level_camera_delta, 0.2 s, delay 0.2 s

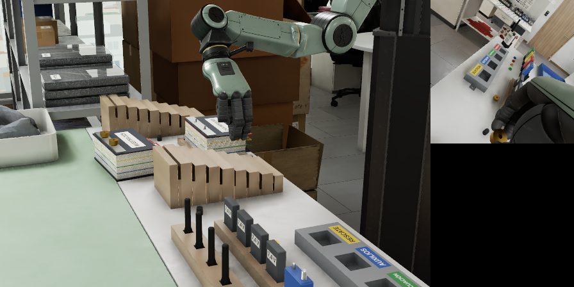R 43 402 1328, 1 100 -1, 30 -1 -95, 14, tips 20 40 148, 31 73 150, 8 73 149, -13 52 68. Base. Camera 583, 0 31 95, 100 1 0

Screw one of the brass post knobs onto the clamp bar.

R475489595500503500486t503523492i497486495m499488495r500500500 B500500500
